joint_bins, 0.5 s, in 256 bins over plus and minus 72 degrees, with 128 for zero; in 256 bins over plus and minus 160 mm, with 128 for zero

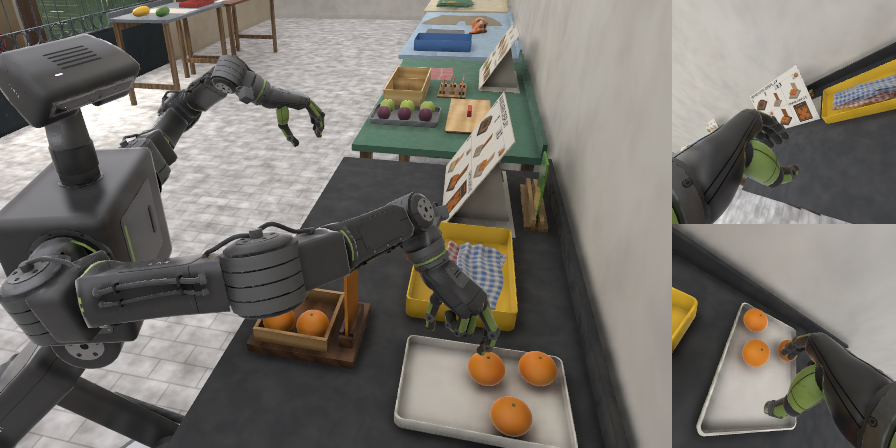R joints 105 16 -112 68 -107 82 -92, 632 -152 115, -7 -7 -100, 81 -59 -2, 77, tips 15 1 124, 23 93 125, 7 93 126, -10 40 66, -21 39 60. L joints 113 89 -74 134 73 -85 52, 392 358 285, 30 6 -95, -94 -16 -31, 42, tips 15 -18 125, 21 -75 125, 4 -75 125, -12 -75 121, -28 -78 109. Torso joints 327. Base. Camera 407 -777 711, 4 86 -51, 100 -6 -2

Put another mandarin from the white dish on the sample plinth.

117 105 129 74 131 126 112 205 128 128 128 128 128 128 128 128 128 128 128 128 128 128 128 128 128 128 128 128 128 128 111 128 128 128 128 128 128 128 128 128 128 128 128 128 128 128 128 128 128 128
